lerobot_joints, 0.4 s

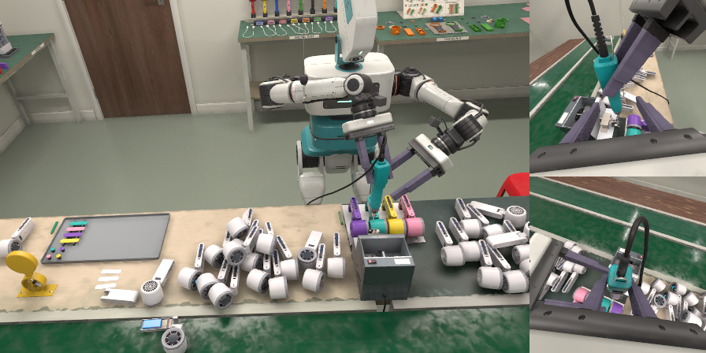R joints 113 12 -86 68 -97 78 -136, 647 -7 1039, 59 18 -79, 25 -97 -3, 45. L joints 87 27 -61 64 112 -70 -42, 631 24 995, 20 -81 -55, -97 -24 0, 85. Torso joints 203. Base. Camera 1540 -282 1752, -79 -3 -61, 0 100 -6
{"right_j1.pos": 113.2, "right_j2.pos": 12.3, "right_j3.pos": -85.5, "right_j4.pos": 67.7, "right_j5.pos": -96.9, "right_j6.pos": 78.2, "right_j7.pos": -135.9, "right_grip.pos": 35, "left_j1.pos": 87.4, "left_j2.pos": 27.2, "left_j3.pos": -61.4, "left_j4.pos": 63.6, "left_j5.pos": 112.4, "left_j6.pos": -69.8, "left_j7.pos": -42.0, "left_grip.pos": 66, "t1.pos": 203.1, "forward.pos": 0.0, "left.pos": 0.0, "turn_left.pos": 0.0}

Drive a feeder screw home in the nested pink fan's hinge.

{"right_j1.pos": 112.3, "right_j2.pos": 11.1, "right_j3.pos": -85.6, "right_j4.pos": 64.4, "right_j5.pos": -97.0, "right_j6.pos": 77.0, "right_j7.pos": -137.7, "right_grip.pos": 27, "left_j1.pos": 87.3, "left_j2.pos": 24.4, "left_j3.pos": -62.8, "left_j4.pos": 59.1, "left_j5.pos": 112.7, "left_j6.pos": -68.6, "left_j7.pos": -44.8, "left_grip.pos": 47, "t1.pos": 203.7, "forward.pos": 0.0, "left.pos": 0.0, "turn_left.pos": 0.0}
